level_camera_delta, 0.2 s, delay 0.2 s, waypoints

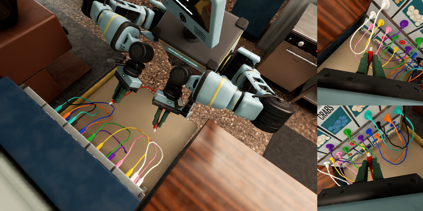R -127 621 337, -47 72 -51, -55 21 81, 14. L 39 648 246, -37 71 -60, -93 -25 27, 14. Base. Camera 899, 6 89 45, 100 -7 0

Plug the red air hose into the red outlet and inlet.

R480550400493467500486 L410580430500541512486 B501500500
